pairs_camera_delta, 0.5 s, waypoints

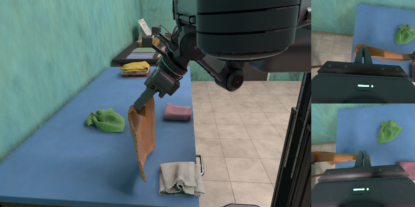R -23 -71 769, -63 68 38, 12 -41 91, 2. L -44 1 611, -63 67 39, 12 -41 90, 5. Base. Camera 1285, -4 -91 -41

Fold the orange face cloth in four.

R: position x=-1 y=+0 z=+0 rotation rx=+0.3 ry=-0.2 rz=+0.3 grip=-2 | L: position x=-1 y=+0 z=+0 rotation rx=-0.1 ry=+0.1 rz=-0.1 grip=+2 | base forward=+0 left=+0 turn_left=+0.0
